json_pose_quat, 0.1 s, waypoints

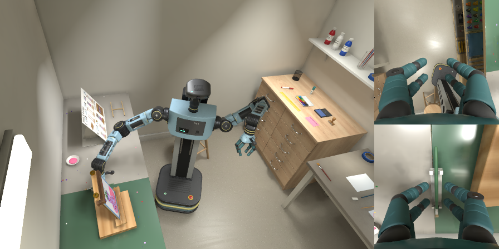R 470 -540 51, 3 -5 -100, 91 41 0, 28, tips 19 -22 131, 19 22 131, -19 22 131, -19 -22 131. L 340 336 455, 31 0 -95, 26 -96 9, 36, tips 19 26 131, 19 -26 131, -19 -26 131, -19 26 131. Base. Camera 1331 -36 1589, -71 1 -70, -11 99 12
{"right": {"position": [0.470, -0.540, 0.051], "rotation": [0.026, 0.545, 0.838, -0.015], "gripper": 0.028, "thumb": [0.019, -0.022, 0.131], "index": [0.019, 0.022, 0.131], "middle": [-0.019, 0.022, 0.131], "ring": [-0.019, -0.022, 0.131]}, "left": {"position": [0.340, 0.336, 0.455], "rotation": [0.023, 0.979, 0.134, 0.155], "gripper": 0.036, "thumb": [0.019, 0.026, 0.131], "index": [0.019, -0.026, 0.131], "middle": [-0.019, -0.026, 0.131], "ring": [-0.019, 0.026, 0.131]}, "base": [0.000, 0.000, 0.000]}

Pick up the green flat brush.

{"right": {"position": [0.470, -0.540, 0.027], "rotation": [0.026, 0.548, 0.836, -0.017], "gripper": 0.027}, "left": {"position": [0.340, 0.336, 0.456], "rotation": [0.027, 0.978, 0.133, 0.156], "index": [0.019, -0.027, 0.131], "middle": [-0.019, -0.026, 0.132], "ring": [-0.019, 0.026, 0.130]}}
